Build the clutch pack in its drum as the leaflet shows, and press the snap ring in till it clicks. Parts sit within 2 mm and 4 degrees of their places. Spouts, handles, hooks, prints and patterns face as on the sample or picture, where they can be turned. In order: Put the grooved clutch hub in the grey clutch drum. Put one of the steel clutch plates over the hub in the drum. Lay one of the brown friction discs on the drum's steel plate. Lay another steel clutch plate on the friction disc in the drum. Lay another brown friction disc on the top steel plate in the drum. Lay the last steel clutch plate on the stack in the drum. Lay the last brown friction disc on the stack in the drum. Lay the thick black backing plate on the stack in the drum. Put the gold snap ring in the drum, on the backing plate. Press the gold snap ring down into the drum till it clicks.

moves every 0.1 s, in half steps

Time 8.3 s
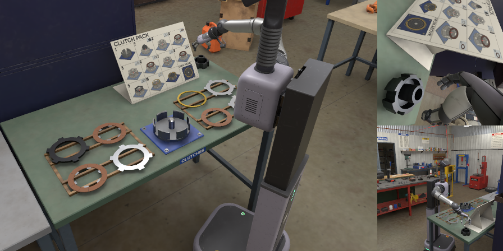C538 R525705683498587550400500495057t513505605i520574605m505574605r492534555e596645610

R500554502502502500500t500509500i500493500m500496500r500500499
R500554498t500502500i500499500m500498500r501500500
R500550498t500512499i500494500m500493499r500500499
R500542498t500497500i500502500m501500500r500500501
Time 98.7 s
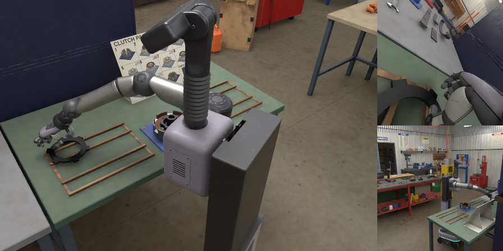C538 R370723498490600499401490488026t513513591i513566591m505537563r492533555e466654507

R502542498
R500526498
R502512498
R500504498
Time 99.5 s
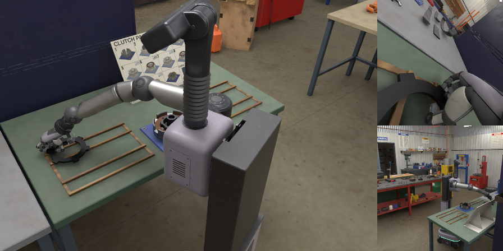C538 R369728498490600499401490489022t513515591i514563591m505537563r492533555e465658506

Ri500495500
Ri499500500
Rt500502500i500501500
R502498498t500504500i500501500
Rt500504500
Rt500504500
hold
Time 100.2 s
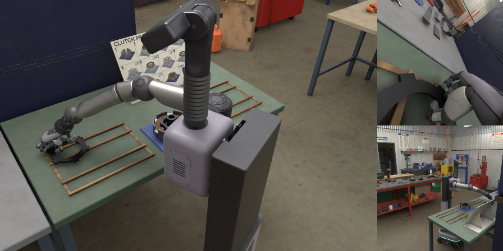C538 R370728498490600499401490489016t515520591i514562592m505537563r492533555e465658506

hold
Rt500503500
Rt500503499
Rt499501499i500496499m500500499
Rt500510495i502487495m500500498r500501498
Rt500516493i503483492m500500497r500500497
Rt500512495i502488495m500500497
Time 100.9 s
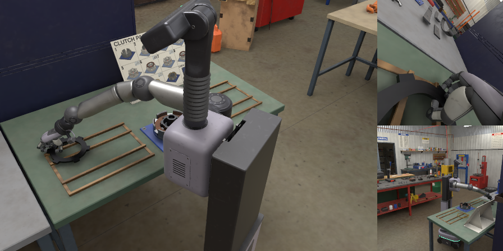C538 R370728498491600499401490489013t515522590i514558591m505537560r492534553e465658506

R500494500t500515494i502487494m500500497r500500498
R500490500t501518492i503484492m500500497r500500498
R500480500t501520490i504482490r500500498
R500464500t501522488i504479488m500500497r500500498
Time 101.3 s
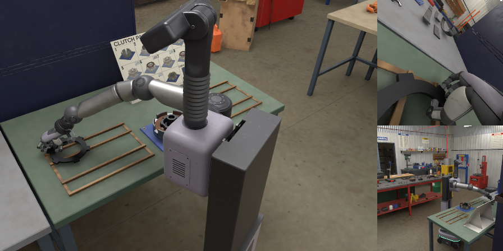C538 R370727498491600498401491489012t516523590i517558591m505537557r492534551e465657506

R500442498500500498500t501525486i504477486r500500498
R502424498503498494500t502526485i502476485m500500498r500501498e509460509
R510410499501498492500t502526484i503477487m500500498r500501498
R520402502501496490500t503527482i504478489
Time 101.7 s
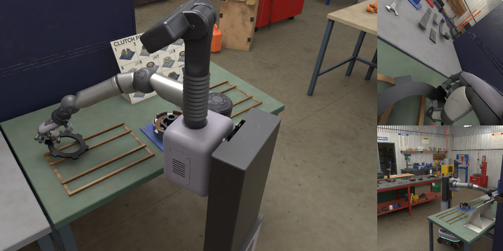C538 R370717498493600499401493488012t515522593i515556588m505537555r492534549e466651508

R542398507501494488500t503528479i504480491m500501498r500501499
R565402511501490488500i503482495r500501499
R593418516501488488500
R614438521501484488500t503529476i503483496r500501499
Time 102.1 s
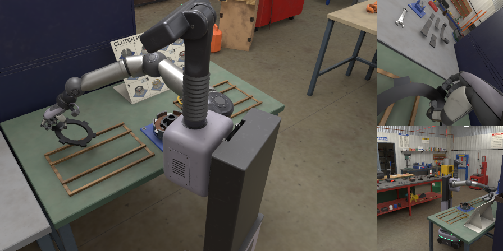C538 R379702500498600500401498483013t515521594i515555586m505538553r492536547e474638515

R628460526504482486500e599456565
R634476527504480486500e606474564
R638488527504480486500
R638492527503480488500
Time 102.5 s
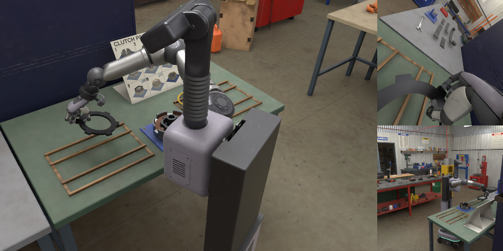C538 R404697506504600502404505471012t517522593i515556588m505538553r492536547e492632526

R638496527501480490500i504481493
R638496525501480492500
R640498526501480494500
R640498526500480496500
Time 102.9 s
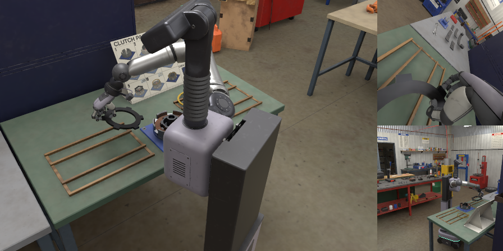C538 R424697511506600503408507462012t517522593i515556588m505538553r492536547e513633533

R640496526500480496500e639544515
R638496527500480496500e638558505
R638496527500478496500
R636498527500480496500t501528475i503481494
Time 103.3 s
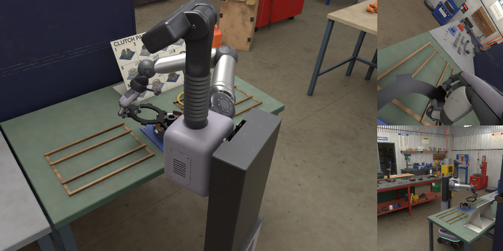C538 R451697517506600504414507450012t517522593i515556588m505538553r492536547e537642535

R628498524500480496500
R616498521500482496500
R593498516500486496500i502479492
R571500512502490496500t503526477i502477490
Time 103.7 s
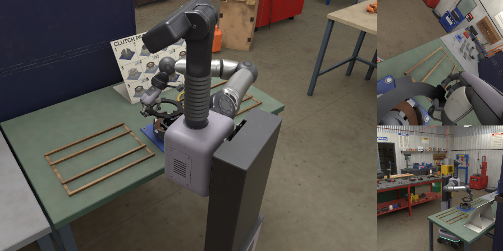C538 R469697521505600504419506442011t515524592i516559591m505538553r492536547e556655529

R546512507502492496500
R526524505
R510536501
R502540500
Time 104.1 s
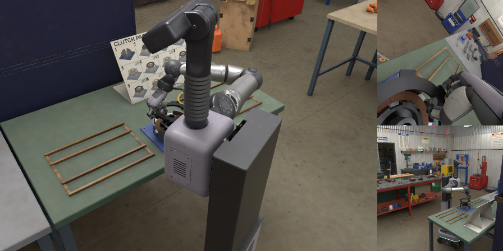C538 R474701522505600504420507440011t518524592i514558591m505538553r492536547e561660526

R500534498
R500522498502500496500
R500510496
hold
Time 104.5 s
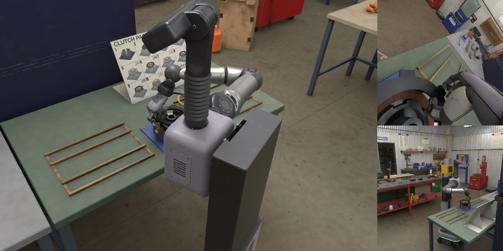C538 R474706522506600505420508440011t518524592i514558591m505538553r492536547e561660526

hold
R498496498
hold
hold
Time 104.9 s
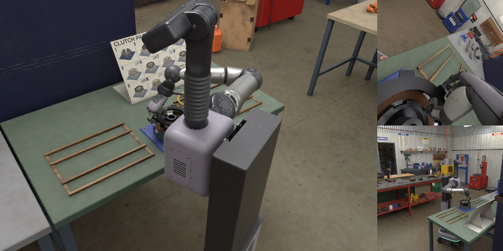C538 R474706522506600505420508440011t518524592i514558591m505538553r492536547e561660526

hold
hold
hold
R498496498
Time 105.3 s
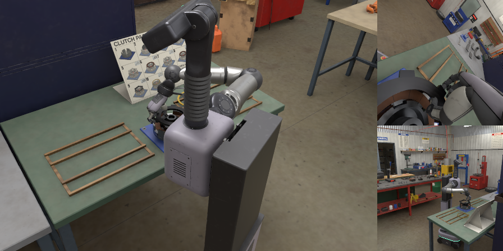C538 R474706522506600505420508440011t518524592i514558591m505538553r492536547e561660526

hold
hold
Rt499525477
R498496498500496498500
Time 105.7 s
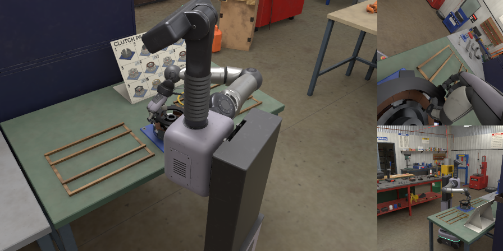C538 R474706522506600505420508440011t518524592i514558591m505538553r492536547e561660526

R498498498500492500500
R496502498502488502500
R496510500502484504500
R498516500502484504500
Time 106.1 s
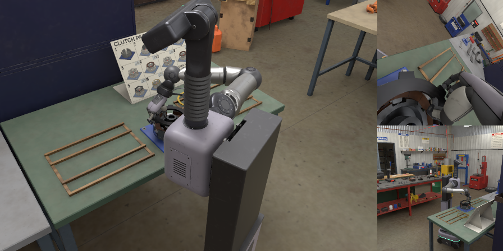C538 R473707522504600505424506435011t517524592i514558591m505538553r492536547e560659526

R498524500500488502500
R498528498
R498526498
R500520498502498498500
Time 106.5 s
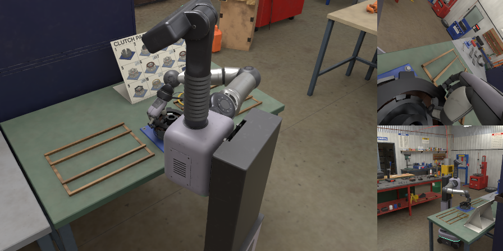C538 R473712522502600504427504431011t517525591i514559591m505538553r492536547e560659527

R500512498i505475487
R500506496
hold
hold
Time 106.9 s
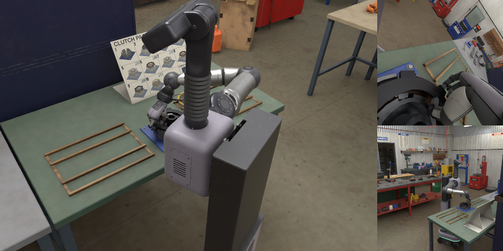C538 R473714522502600505428505431011t517525591i514559592m505538553r492536547e559659527

R498496498
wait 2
R498496498500504500500
R500496498500508500500
R500494498496518502500
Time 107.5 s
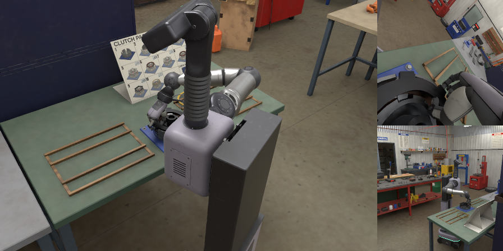C538 R473715522501600504427504432011t517525591i514559592m505538553r492536547e560659527

R502492498496528504500
R502492498493536505500
R500492498493538505500
R498494496496532504500t501523479
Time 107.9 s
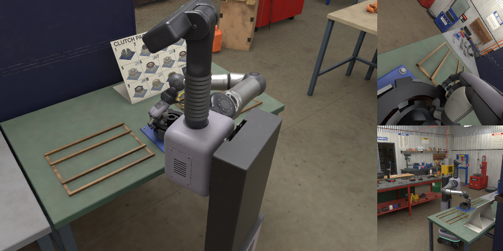C538 R474714522498600500414498449011t513526590i515560592m505538553r492536547e564663523

hold
R496496498500502500500
R498498498500486498500
R498498498500476498500
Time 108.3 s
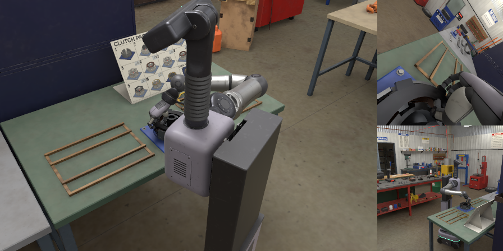C538 R474714522497600499413497451010t511526590i515560592m505538553r492536547e566664522

R498500498502474496500
R498498498502480498500
hold
R498496498
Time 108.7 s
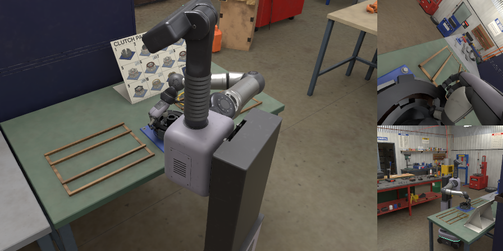C538 R474715522497600498420497440011t514526590i514560592m505538553r492536547e563662524

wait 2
R496498498t501515491i502485495
R494498495t499500500i500499500
R494496495t500499500i500501500
R493492493t500498499i500503500
